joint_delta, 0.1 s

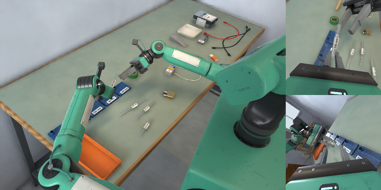R joints 11 60 -6 101 116 -61 -21, 577 -364 134, 41 82 -41, 57 -58 -59, 40. L joints 70 -4 -79 67 -95 52 -28, 599 -288 88, 0 -71 -71, -100 1 -1, 13. Torso joints 649. Camera 143 459 900, 27 -68 -68, -89 -45 10

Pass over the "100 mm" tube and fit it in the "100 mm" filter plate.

R528476465498470513514500 L500500500500500500499487
